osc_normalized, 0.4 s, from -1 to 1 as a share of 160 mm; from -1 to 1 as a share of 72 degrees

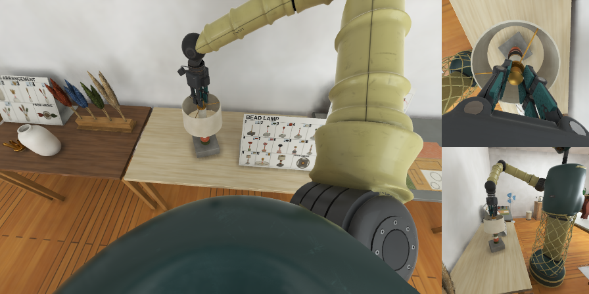R 719 -280 370, -1 0 -100, 40 -92 0, 25. Base. Head -30 55. Camera 114 -37 918, 50 -29 -82, -50 -87 0

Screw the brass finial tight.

[0.005, 0.003, -0.001, -0.006, -0.001, -0.646, 0.73, 0.000, 0.000, 0.000, 0.000, 0.000]
